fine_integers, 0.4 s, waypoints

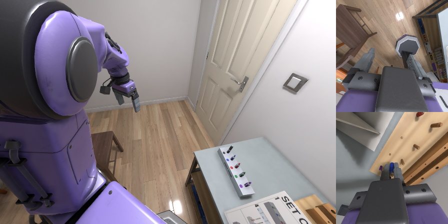R 241 -608 161, 0 0 -100, 100 -1 0, 14. L 381 411 423, 0 0 -100, 0 -100 0, 94. Base. Camera 121 42 758, 63 37 -68, 51 -86 0
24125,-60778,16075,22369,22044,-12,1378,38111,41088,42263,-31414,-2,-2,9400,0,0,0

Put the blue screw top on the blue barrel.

35875,-50151,17442,18364,25472,-26,45,38172,41101,42241,-31424,-4,3,9400,22,2,0
